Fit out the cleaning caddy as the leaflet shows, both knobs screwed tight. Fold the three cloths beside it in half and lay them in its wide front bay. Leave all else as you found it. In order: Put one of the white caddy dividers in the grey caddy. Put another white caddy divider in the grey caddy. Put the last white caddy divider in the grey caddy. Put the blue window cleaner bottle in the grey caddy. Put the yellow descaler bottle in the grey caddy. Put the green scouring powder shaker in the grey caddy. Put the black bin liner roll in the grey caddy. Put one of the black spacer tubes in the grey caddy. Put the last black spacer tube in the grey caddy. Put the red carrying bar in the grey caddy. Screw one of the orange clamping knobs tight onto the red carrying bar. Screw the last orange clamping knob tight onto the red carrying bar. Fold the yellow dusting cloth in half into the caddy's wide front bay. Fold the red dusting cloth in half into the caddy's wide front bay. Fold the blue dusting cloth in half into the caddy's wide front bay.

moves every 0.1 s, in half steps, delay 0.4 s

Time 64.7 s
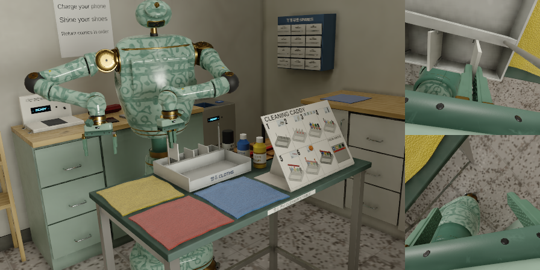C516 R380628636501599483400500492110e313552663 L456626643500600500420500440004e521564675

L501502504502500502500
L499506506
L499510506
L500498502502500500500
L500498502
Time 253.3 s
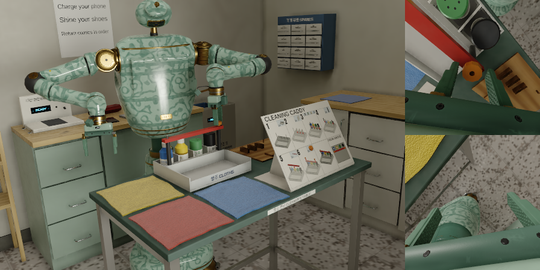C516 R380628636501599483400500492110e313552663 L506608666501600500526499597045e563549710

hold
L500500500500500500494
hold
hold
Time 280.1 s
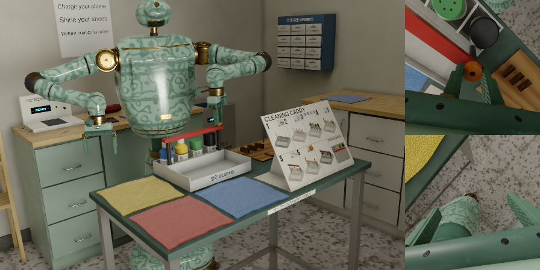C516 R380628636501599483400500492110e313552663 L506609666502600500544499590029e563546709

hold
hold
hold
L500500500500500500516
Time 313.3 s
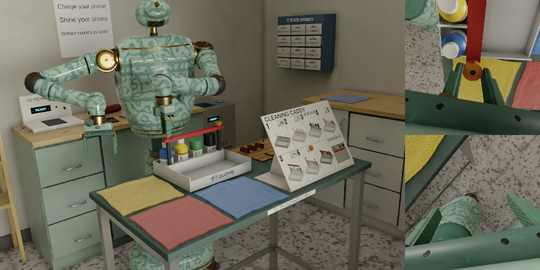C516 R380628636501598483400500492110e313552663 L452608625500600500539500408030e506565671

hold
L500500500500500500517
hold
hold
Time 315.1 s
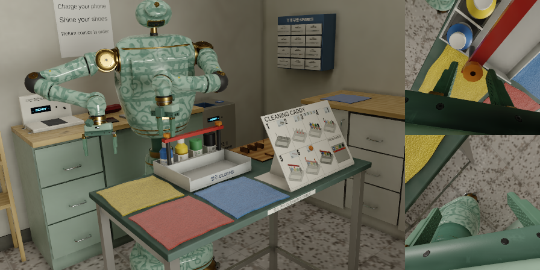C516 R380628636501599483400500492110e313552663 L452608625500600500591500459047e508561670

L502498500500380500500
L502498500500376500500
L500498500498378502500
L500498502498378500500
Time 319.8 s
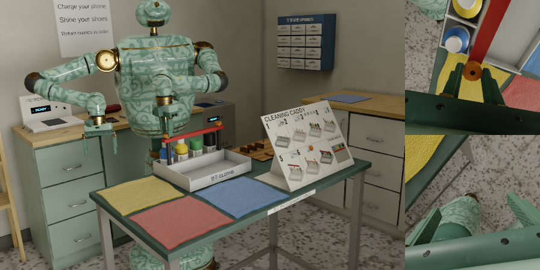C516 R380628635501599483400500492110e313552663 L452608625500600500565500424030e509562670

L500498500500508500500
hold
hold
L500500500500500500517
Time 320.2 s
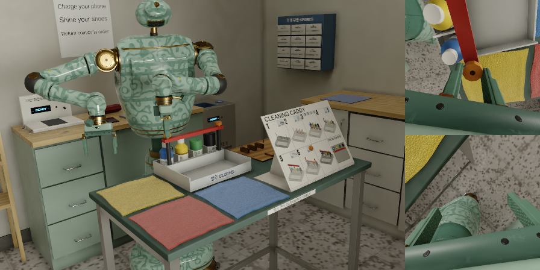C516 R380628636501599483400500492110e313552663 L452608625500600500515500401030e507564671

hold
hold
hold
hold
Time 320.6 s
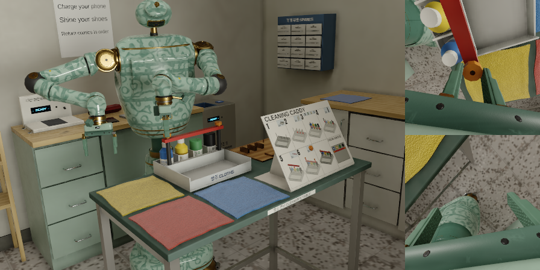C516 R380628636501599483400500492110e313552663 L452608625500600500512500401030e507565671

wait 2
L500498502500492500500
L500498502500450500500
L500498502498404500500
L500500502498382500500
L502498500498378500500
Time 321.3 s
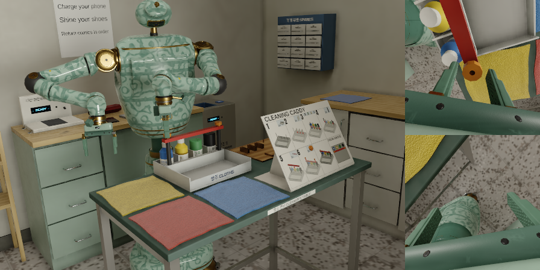C516 R380628636501599483400500492110e313552663 L452608625500600500512500401047e507565671

L500498500500378502500
L500498502500378502500
L500500502500376500500
L502500500498380500500
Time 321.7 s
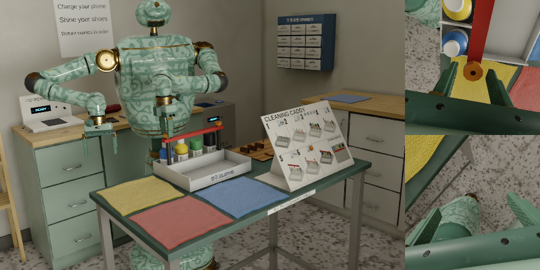C516 R380628636501599483400500492110e313552663 L452608625500600500564500423047e509561670

L500498500498380500500
L500498502500378500500
L500498502500376500500
L500498500500378500500
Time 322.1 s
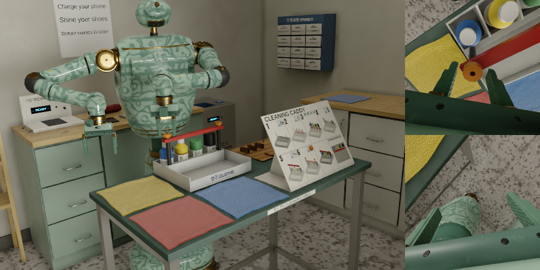C516 R380628636501599483400500492110e313552663 L452608625500600500600500502047e511555669

L500498500498376500500
L500498500498384500500
L500498500500428502500
L500498502500472502500
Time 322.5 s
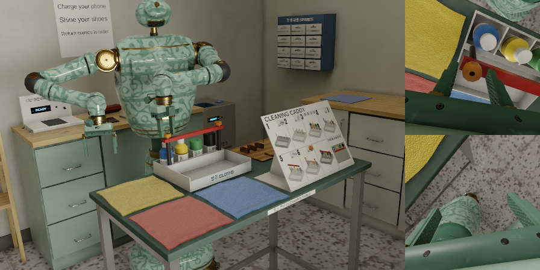C516 R380628636501599483400500492110e313552663 L452608625501600500561500579047e511549668

L502500502500496500500
hold
hold
L498498500
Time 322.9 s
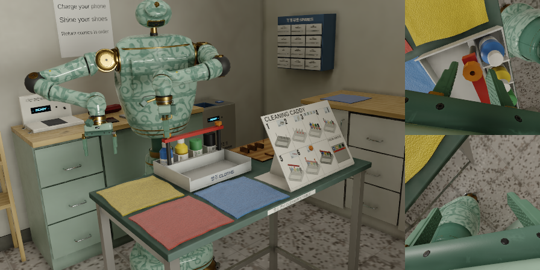C516 R380628636501599483400500492110e313552663 L452608625500600500490500599047e511544667

hold
hold
L500500502500500500494
hold
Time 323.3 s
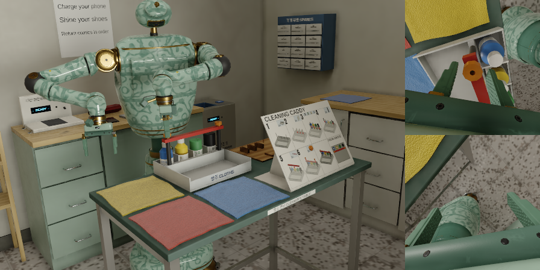C516 R380628636501599483400500492110e313552663 L453608625500600500488500599047e511544667

hold
L500498500500500500494
hold
L500498500500500500494
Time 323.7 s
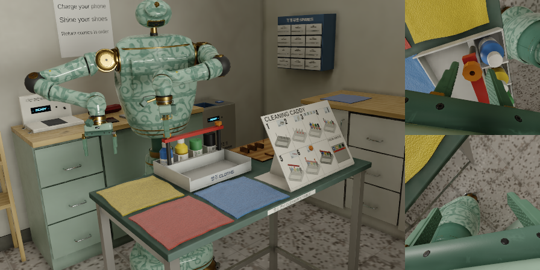C516 R380628636501599483400500492110e313552663 L452608626500600500488500599041e511544667

hold
L500500500500500500494
hold
hold
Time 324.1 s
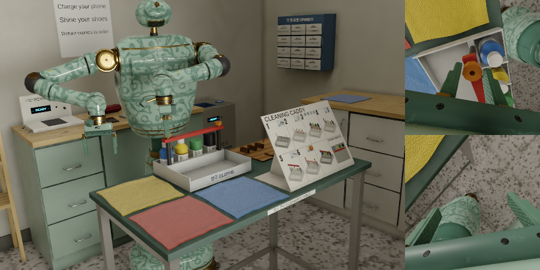C516 R380628636501599483400500492110e313552663 L452608625500600500488500599031e511544667

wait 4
L500500502500518500500
L500500502500550500500
L500500502500574500500
L500500500500580500500
L500500500500580500500
L502500500500580500500
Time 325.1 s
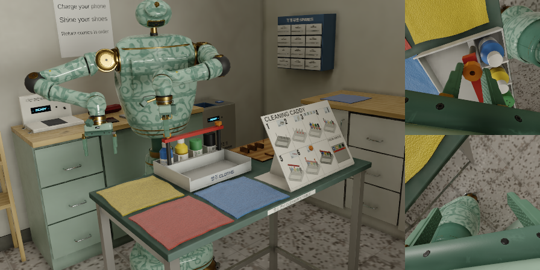C516 R380628636501599483400500492110e313552663 L452608625500600500493500600030e511544667

L502498500502582500500
L502498500502582498500
L502500500500580498500
L500500502500580500500
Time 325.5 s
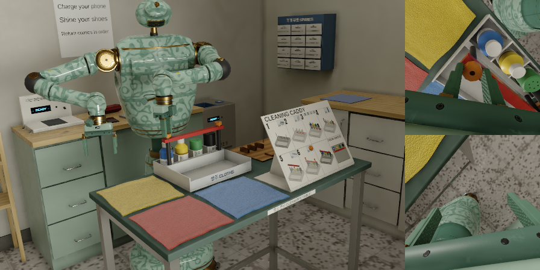C516 R380628636501599483400500492110e313552663 L452608625500600500547500588030e511548667

L500500502500582500500
L500500502500582500500
L500500502502580500500
L500500502502580500500
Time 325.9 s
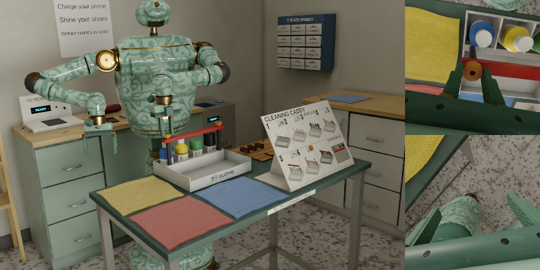C516 R380628636501599483400500492110e313552663 L452608625500600500589500546030e511552668

L500498502500582500500
L500498502500582500500
L500498502500582500500
L500498502500582500500
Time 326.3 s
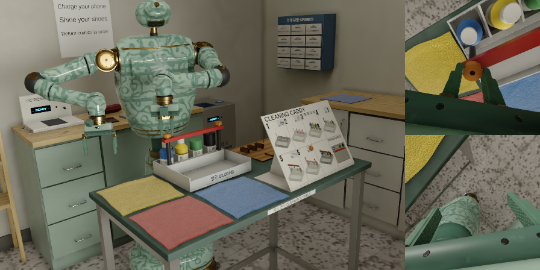C516 R380628636501599483400500492110e313552663 L452608625500600500599500489030e511556669

L500498502500580498500
L500498502502582498500
L500498502502582500500
L500498502500562500500
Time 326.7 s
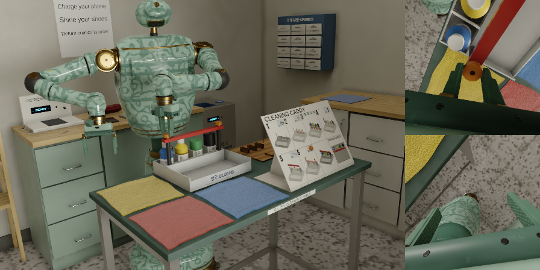C516 R380628635501599483400500492110e313552663 L452608625499600500575500434030e510559670

L500498502500532500500
hold
hold
L500498502500500500517
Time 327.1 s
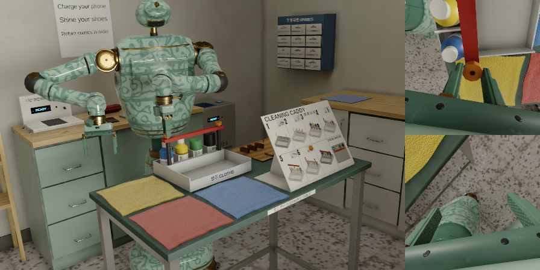C516 R380628635501599483400500492110e313552663 L452608625500600500526500403030e508562670

hold
hold
L500500500
hold
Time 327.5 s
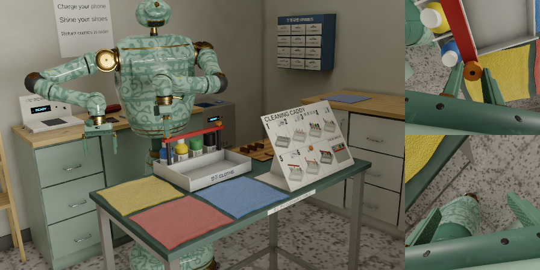C516 R380628635501599483400500492110e313552663 L452608625500600500511500401030e508563671

hold
hold
L500498502500474500500
L500498502500426500500
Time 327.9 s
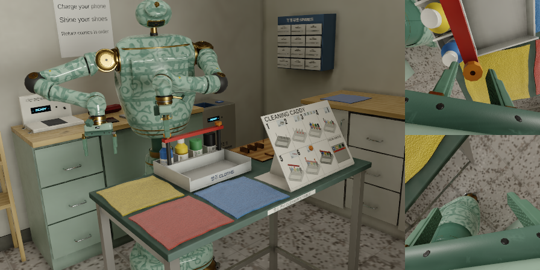C516 R380628636501599483400500492110e313552663 L452607625500600500511500401047e508563671

L500498500498390500500
L500500500498378500500
L500500500498378500500
L500498502500378500500
L500498502500378502500
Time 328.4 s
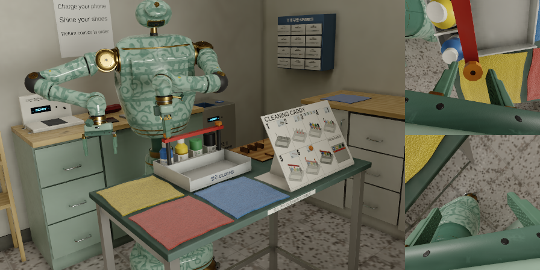C516 R380628636501599483400500492110e313552663 L452607625500600500534500406047e509561670

L502498500498376500500
L502498500498376500500
L500498500498376500500
L498500502500378500500
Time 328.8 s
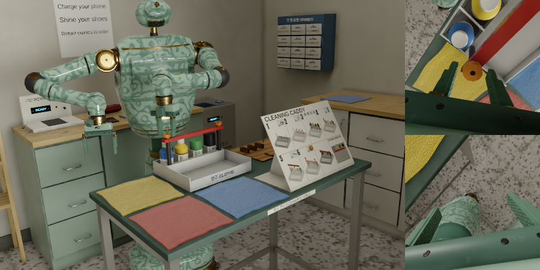C516 R380628636501599483400500492110e313552663 L452608626500600500595500468047e510556669

L500498502500378500500
L500498500498378500500
L500498500498378500500
L500500502500402502500
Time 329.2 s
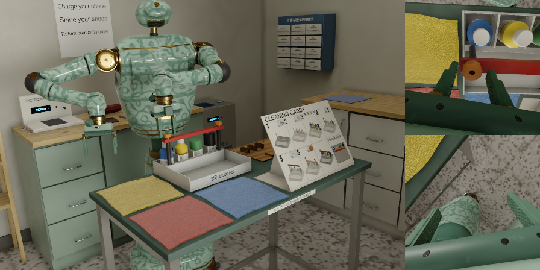C516 R380628636501599483400500492110e313552663 L453607625500600500584500554047e511550668

L500498500500452502500
L500498500500488500500
hold
L500500502
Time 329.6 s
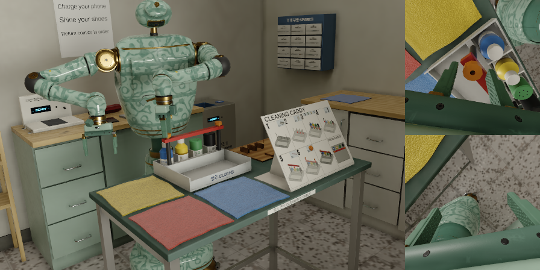C516 R380628636501599483400500492110e313552663 L452608625501600500510500600047e511543667

hold
hold
hold
L500500500500500500494
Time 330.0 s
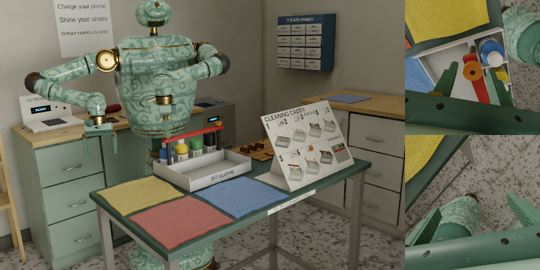C516 R380628636501599483400500492110e313552663 L452607625501600500488500599047e511542666

hold
L500498502500500500494
L500498502
L500498500500500500494
L500500500
L500500500500500500494
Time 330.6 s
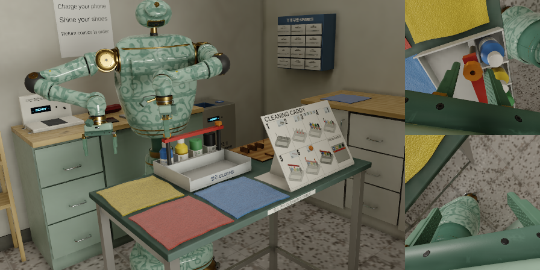C516 R380628636501599483400500492110e313552663 L452608625500600500488500599041e511542666

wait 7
L500500500500518500500
L500500500500550500500
L500500500500572500500
L500498502500580500500
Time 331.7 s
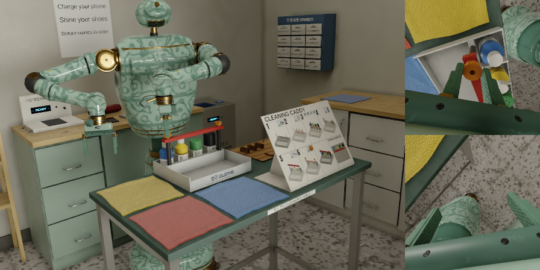C516 R380628636501599483400500492110e313552663 L453607625501600500488500599030e511542666

L500498502502582500500
L500498502502582500500
L500498500502580500500
L500500502500580500500
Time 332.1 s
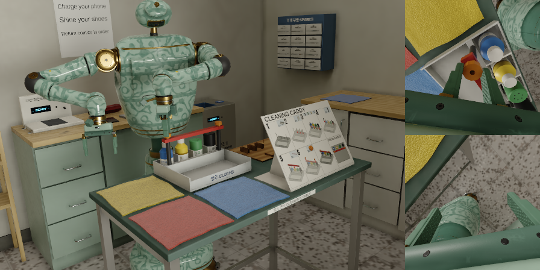C516 R380628636501599483400500492110e313552663 L453607625501600500519500598030e511544667

L500500502500580500500
L500500502502580500500
L500500502502580500500
L500500502500582500500
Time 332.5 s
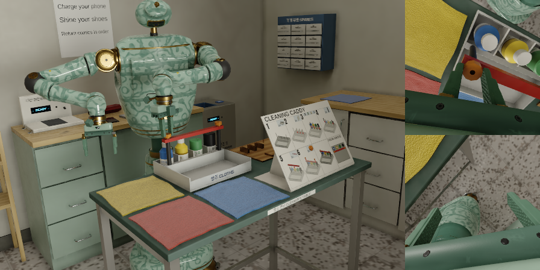C516 R380628636501599483400500492110e313552663 L453607625500600500571500570030e511548667

L500500502500582500500
L500498500500582500500
L500498500502582500500
L500498500500582498500
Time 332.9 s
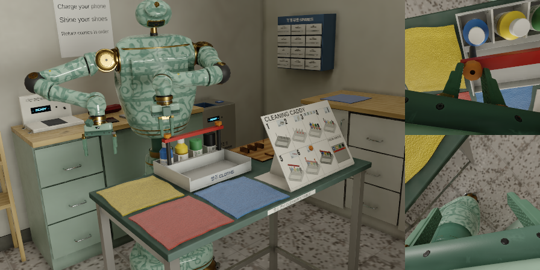C516 R380628635501599483400500492110e313552663 L452607625500600500598500518030e511552668

L500498502500580500500
L500498502500580500500
L500498502500580500500
L500498502500582500500
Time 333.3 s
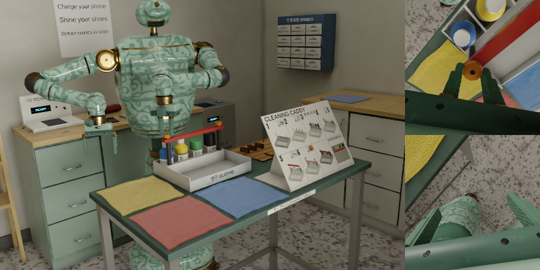C516 R380628636501599483400500492110e313552663 L452607625500600500591500459030e510556669

L500498502502582500500
L500498502502564500500
L500498502500532500500
hold
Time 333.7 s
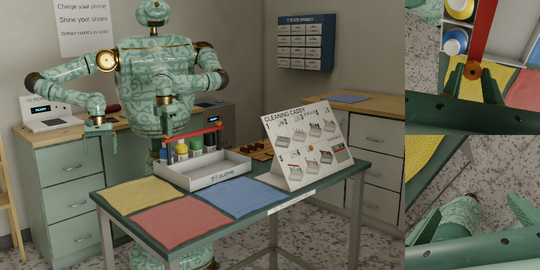C516 R380628636501599483400500492110e313552663 L452607625500600500553500415030e510559670

hold
L500498502500500500517
hold
hold
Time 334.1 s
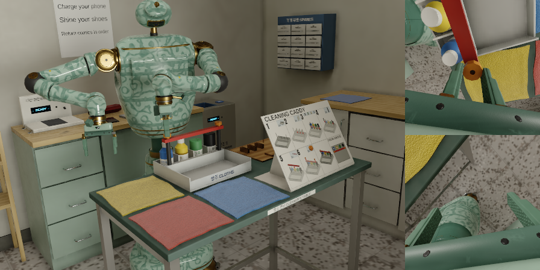C516 R380628636501599483400500492110e313552663 L452607625500600500512500401030e509562670

L500500500
hold
hold
hold
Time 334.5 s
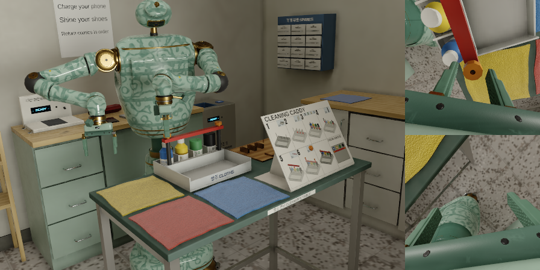C516 R380628636501599483400500492110e313552663 L452607625499600500512500401047e509562670

L500500502500474500500
L500500502500426500500
L500498500498390500500
L500498500498378500500
L500498500498378500500
L502498500498376500500
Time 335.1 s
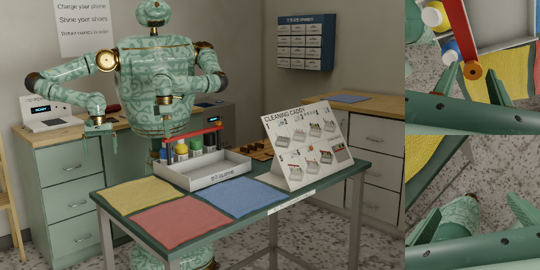C516 R380628636501599483400500492110e313552663 L452607625500600500518500402047e509561670

L502498500498376500500
L500498502500376502500
L500498502500378502500
L500498502498376500500
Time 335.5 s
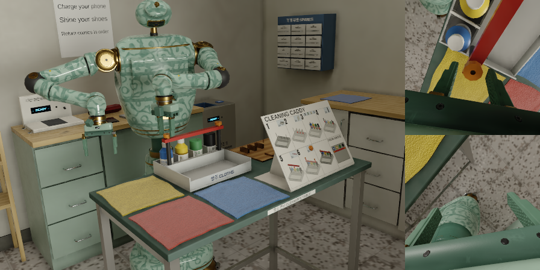C516 R380628636501599483400500492110e313552663 L452607625500600500585500448047e510556669

L500500500498376500500
L500500500500378500500
L500498500500378502500
L500498502498378500500
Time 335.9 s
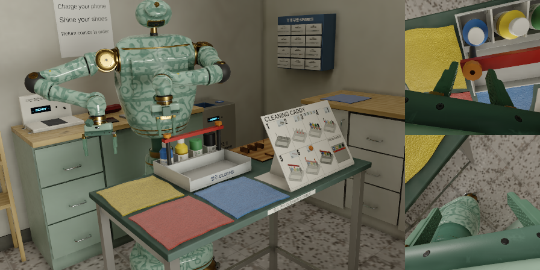C516 R380628636501599483400500492110e313552663 L452607625500600500594500534047e511550668

L500498502500404500500
L498498500500452500500
hold
hold
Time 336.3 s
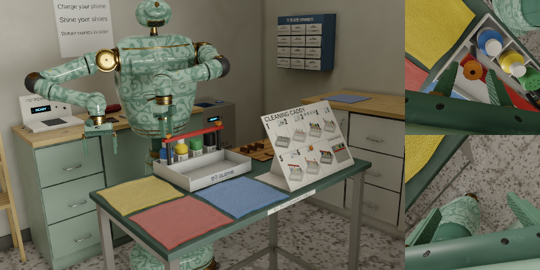C516 R380628636501599483400500492110e313552663 L452607625501600500532500595047e511544667

hold
hold
L500500502500500500494
hold
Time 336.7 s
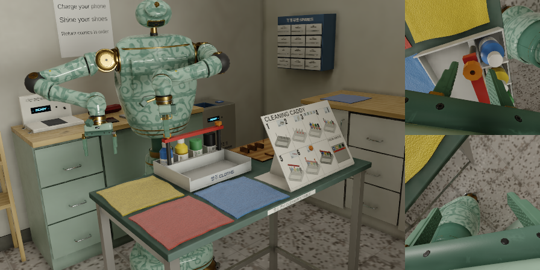C516 R380628636501599483400500492110e313552663 L452607625501600500488500599047e511541666

hold
L500498500500500500494
hold
L500498500500500500494
hold
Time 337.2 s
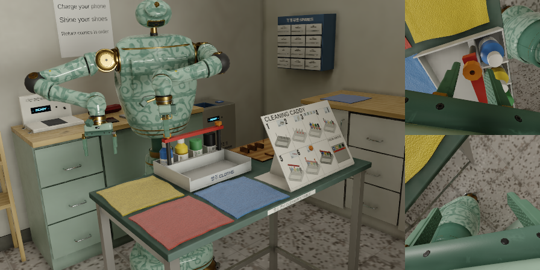C516 R380628636501599483400500492110e313552663 L452607625501600500488500599041e511541666

L500500502500500500494
hold
hold
hold
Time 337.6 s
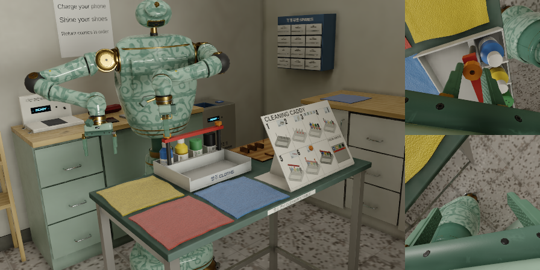C516 R380628636501599483400500492110e313552663 L452607625501600500488500599030e511541666

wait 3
L500500500500518500500
L500500502500550500500
L502500500500572500500
L502498500500582500500
L502498500500582500500
L500498500500580500500
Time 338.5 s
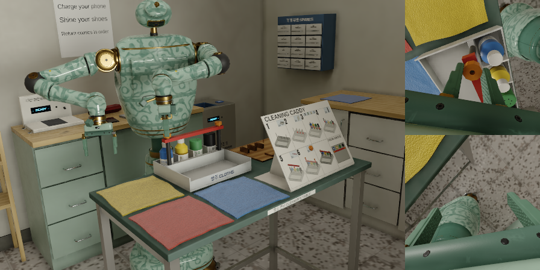C516 R380628636501599483400500492110e313552663 L452607625501600500498500600030e511541666

L500498500500582500500
L500498500500582500500
L500500500500580500500
L500500502500580500504
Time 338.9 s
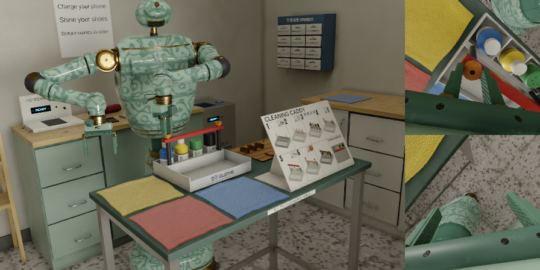C516 R380628636501599483400500492110e313552663 L452607625501600500554500584030e511545667

L500500500502582500500
L502500502502582500500
L502500502500582500500
L502500502500582498500
